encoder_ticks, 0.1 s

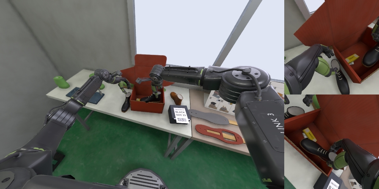R joints 98 8 -112 71 77 -66 53, 583 -18 143, -16 -24 -96, 96 20 -21, 27, tips 14 24 124, 24 67 125, 6 66 125, -10 43 56, -22 42 51. L joints 52 34 -37 73 65 -66 18, 622 200 127, -11 -40 -91, -99 16 5, 46, tips 15 -16 124, 24 -77 125, 6 -77 126, -10 -40 66, -22 -39 60. Torso joints 436. Base. Camera 106 13 608, 70 10 -70, 14 -99 0
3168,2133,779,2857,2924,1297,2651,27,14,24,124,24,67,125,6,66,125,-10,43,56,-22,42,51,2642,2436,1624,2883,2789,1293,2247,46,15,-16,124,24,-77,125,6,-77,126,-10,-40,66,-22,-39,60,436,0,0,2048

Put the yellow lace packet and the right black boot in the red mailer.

3137,2123,746,2846,2902,1337,2674,12,16,50,116,22,54,121,5,53,120,-10,43,56,-22,42,51,2642,2436,1624,2884,2789,1293,2248,46,15,-16,124,24,-78,125,6,-77,126,-10,-40,66,-21,-39,60,436,0,0,2048
